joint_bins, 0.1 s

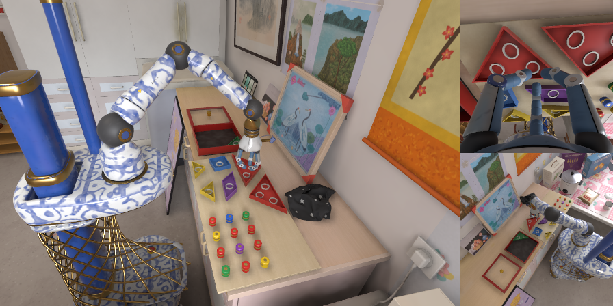R joints -39 51 -56 101 50 56 85, 538 -8 72, 1 -2 -100, -54 -84 1, 19, tips 0 -17 146, 16 8 147, -15 9 146. Torso joints 524. Base. Camera 223 -821 723, 22 79 -56, 97 -25 4

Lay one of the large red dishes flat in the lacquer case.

142 131 128 124 130 131 124 34 128 128 128 128 128 128 128 128 128 128 128 128 128
